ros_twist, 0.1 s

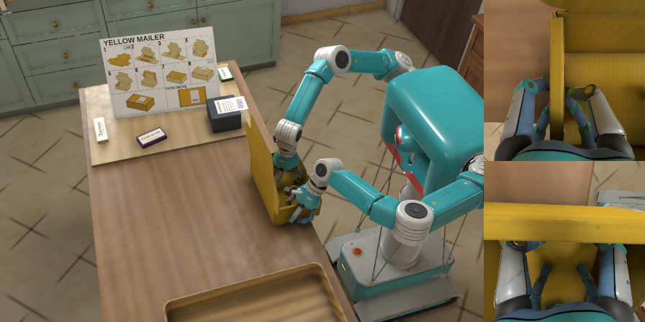R 549 -55 16, 2 0 -100, -74 67 -1, 66, tips 0 -40 123, 40 0 123, 0 39 123, -39 0 123. L 577 111 18, 47 1 -88, 64 -70 33, 13, tips 0 6 119, 21 0 120, 0 -20 119, -8 0 118. Base. Camera 986 1001 1329, -18 -66 -73, -96 28 -2

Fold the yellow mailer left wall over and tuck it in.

right_twist: {linear: {x: 0.000, y: 0.000, z: 0.000}, angular: {x: 0.00, y: 0.00, z: 0.00}}
right_gripper: {position: 0.066}
right_thumb: {thumb_x: 0.000, thumb_y: 0.000, thumb_z: 0.000}
right_index: {index_x: 0.000, index_y: 0.000, index_z: 0.000}
right_middle: {middle_x: 0.000, middle_y: 0.000, middle_z: 0.000}
right_ring: {ring_x: 0.000, ring_y: 0.000, ring_z: 0.000}
left_twist: {linear: {x: 0.004, y: -0.002, z: 0.036}, angular: {x: 0.00, y: 0.00, z: 0.00}}
left_gripper: {position: 0.018}
left_thumb: {thumb_x: 0.000, thumb_y: 0.013, thumb_z: 0.002}
left_index: {index_x: 0.013, index_y: 0.000, index_z: 0.001}
left_middle: {middle_x: 0.000, middle_y: -0.013, middle_z: 0.001}
left_ring: {ring_x: -0.014, ring_y: 0.000, ring_z: 0.003}
cmd_vel: {linear: {x: 0.000, y: 0.000}, angular: {z: 0.00}}
